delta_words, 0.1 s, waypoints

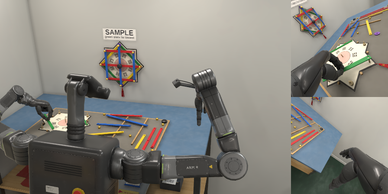R 211 576 1133, 0 100 0, 28 0 96, 96, tips 15 -12 123, 21 106 124, 4 106 125, -13 107 122, -28 104 102. L -578 790 1578, 21 98 -1, -83 17 -53, 0, tips 15 -41 123, 23 -51 124, 6 -56 125, -10 -43 56, -22 -42 51. Base. Camera 853, -1 39 92, 100 3 0

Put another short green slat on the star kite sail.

R right 1 near 1 L right 0 tipnear 1 cw 1 tipleft 1t501494498i500500500m500505498r500500500l500500500 B500500500
